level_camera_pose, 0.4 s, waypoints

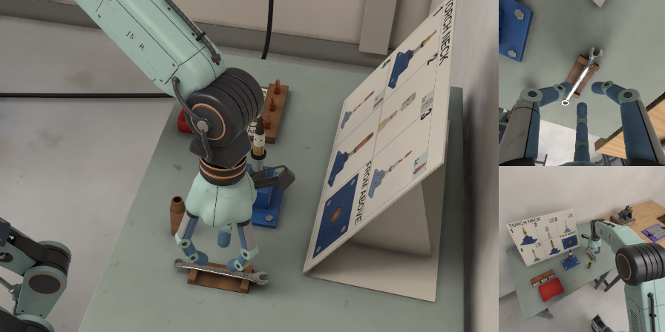R -11 846 727, -1 100 -5, -19 -5 -98, 35, tips 0 -26 146, 22 13 147, -21 13 146. Camera 907, 2 68 73, 100 -4 0
R497712432499600495481495402035t500500500i500500500m500500500

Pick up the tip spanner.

R497713432499600495480495402035
